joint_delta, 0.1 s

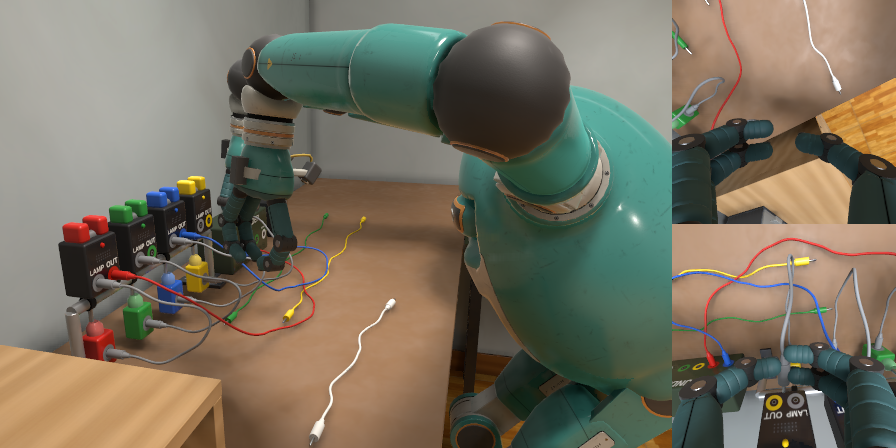R joints 130 31 -75 76 96 -94 -4, 542 55 159, 10 -2 -99, 21 98 0, 3, tips 0 -11 129, 12 8 130, -12 10 130. L joints 139 99 -93 122 102 -91 7, 448 329 181, 12 10 -99, -73 69 -2, 19, tips 0 19 130, 12 -18 131, -12 -18 131. Torso joints 347. Base. Camera 278 916 414, 11 -95 -29, -99 -12 0

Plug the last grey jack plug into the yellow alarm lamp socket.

R487482498449484512398497t500514491i500488493m500487493 Lt500500500i500500500m500500500
